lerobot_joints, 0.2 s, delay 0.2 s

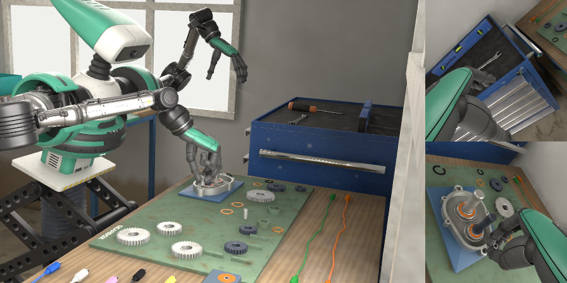R joints 115 65 -87 123 84 -62 23, 513 -135 67, 0 0 -100, 79 62 0, 0, tips 16 39 124, 24 53 125, 6 56 125, -10 42 58, -22 41 52. L joints 56 93 16 125 103 -102 37, 379 330 266, 0 0 -100, -100 0 0, 96, tips 15 12 123, 21 -106 124, 4 -106 125, -13 -107 122, -28 -104 102. Torso joints 119. Base. Camera 962 -1169 422, -37 90 -23, 92 39 5
{"right_j1.pos": 115.2, "right_j2.pos": 65.0, "right_j3.pos": -87.2, "right_j4.pos": 122.8, "right_j5.pos": 84.2, "right_j6.pos": -61.7, "right_j7.pos": 23.2, "right_grip.pos": 0, "right_thumb_x.pos": 15.6, "right_thumb_y.pos": 39.2, "right_thumb_z.pos": 123.9, "right_index_x.pos": 23.6, "right_index_y.pos": 53.0, "right_index_z.pos": 125.5, "right_middle_x.pos": 6.2, "right_middle_y.pos": 56.4, "right_middle_z.pos": 124.7, "right_ring_x.pos": -9.8, "right_ring_y.pos": 42.2, "right_ring_z.pos": 57.8, "right_little_x.pos": -21.7, "right_little_y.pos": 41.0, "right_little_z.pos": 52.4, "left_j1.pos": 55.9, "left_j2.pos": 93.1, "left_j3.pos": 15.9, "left_j4.pos": 124.9, "left_j5.pos": 102.7, "left_j6.pos": -102.3, "left_j7.pos": 36.7, "left_grip.pos": 100, "left_thumb_x.pos": 15.0, "left_thumb_y.pos": 12.0, "left_thumb_z.pos": 123.1, "left_index_x.pos": 21.1, "left_index_y.pos": -105.7, "left_index_z.pos": 124.2, "left_middle_x.pos": 4.0, "left_middle_y.pos": -106.2, "left_middle_z.pos": 125.3, "left_ring_x.pos": -12.5, "left_ring_y.pos": -106.9, "left_ring_z.pos": 121.5, "left_little_x.pos": -28.1, "left_little_y.pos": -104.4, "left_little_z.pos": 102.2, "t1.pos": 119.3, "forward.pos": 0.0, "left.pos": 0.0, "turn_left.pos": 0.0}

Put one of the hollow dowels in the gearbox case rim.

{"right_j1.pos": 117.5, "right_j2.pos": 64.0, "right_j3.pos": -89.4, "right_j4.pos": 121.9, "right_j5.pos": 86.1, "right_j6.pos": -62.4, "right_j7.pos": 23.0, "right_grip.pos": 0, "right_thumb_x.pos": 16.1, "right_thumb_y.pos": 45.0, "right_thumb_z.pos": 122.0, "right_index_x.pos": 23.0, "right_index_y.pos": 50.3, "right_index_z.pos": 124.4, "right_middle_x.pos": 6.0, "right_middle_y.pos": 53.1, "right_middle_z.pos": 123.6, "right_ring_x.pos": -9.9, "right_ring_y.pos": 42.0, "right_ring_z.pos": 57.9, "right_little_x.pos": -21.0, "right_little_y.pos": 41.1, "right_little_z.pos": 53.2, "left_j1.pos": 55.9, "left_j2.pos": 93.3, "left_j3.pos": 15.9, "left_j4.pos": 124.8, "left_j5.pos": 102.9, "left_j6.pos": -102.2, "left_j7.pos": 36.7, "left_grip.pos": 100, "left_thumb_x.pos": 15.0, "left_thumb_y.pos": 12.0, "left_thumb_z.pos": 123.1, "left_index_x.pos": 21.1, "left_index_y.pos": -105.7, "left_index_z.pos": 124.2, "left_middle_x.pos": 4.0, "left_middle_y.pos": -106.2, "left_middle_z.pos": 125.3, "left_ring_x.pos": -12.5, "left_ring_y.pos": -106.9, "left_ring_z.pos": 121.5, "left_little_x.pos": -28.1, "left_little_y.pos": -104.4, "left_little_z.pos": 102.2, "t1.pos": 118.7, "forward.pos": 0.0, "left.pos": 0.1, "turn_left.pos": 0.0}
